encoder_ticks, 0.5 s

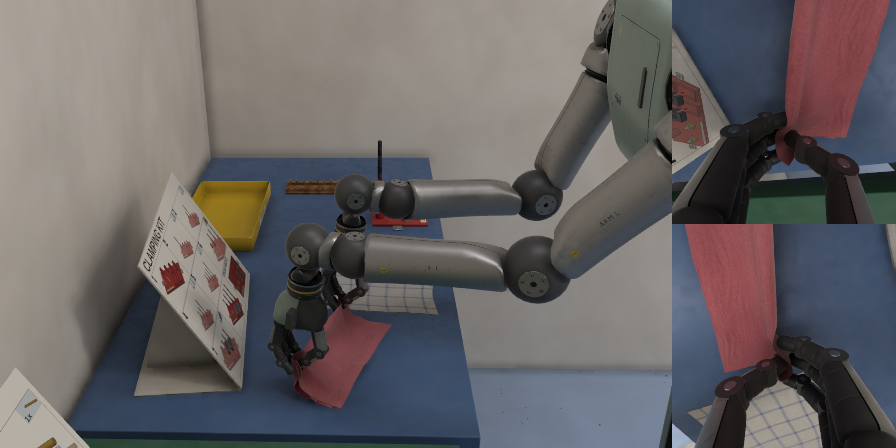R joints 20 -3 -13 80 8 -93 23, 599 -133 902, 12 2 -99, 94 -31 11, 0, tips 0 -5 143, 23 2 144, 0 12 148, -23 1 144. L joints 34 -8 -13 58 -2 -85 -1, 667 73 904, 13 -3 -99, -94 32 -13, 0, tips 0 9 142, 23 -1 144, 0 -8 147, -23 -1 144. Torso joints 905. Base. Camera 518 1167 1699, 6 -90 -43, -100 -6 -2
2272,2008,1906,2959,2138,992,2312,0,0,-5,143,23,2,144,0,12,148,-23,1,144,2435,1953,1900,2703,2023,1084,2033,0,0,9,142,23,-1,144,0,-8,147,-23,-1,144,905,0,0,2048

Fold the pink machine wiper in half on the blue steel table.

2335,1998,1939,2831,2125,1045,2296,0,0,3,140,23,1,144,0,1,144,-23,1,144,2556,1928,1914,2460,2028,1193,2031,0,0,2,139,23,-1,144,0,1,144,-23,-2,144,905,0,0,2048
